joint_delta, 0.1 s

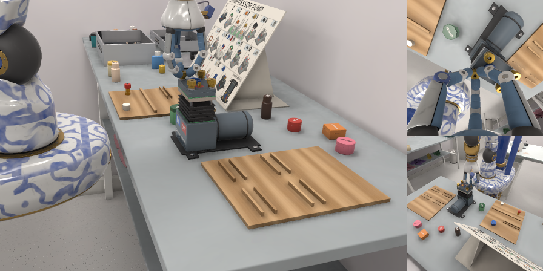R joints 19 2 29 121 -2 57 94, 396 50 164, 1 -1 -100, 10 -99 1, 11, tips 0 -14 146, 13 5 146, -11 7 145. Torso joints 542. Base. Camera 167 -825 406, 28 87 -40, 96 -29 3

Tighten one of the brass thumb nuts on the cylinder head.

R496499494500501503628489t500515492i479493488m517488489 B500500500
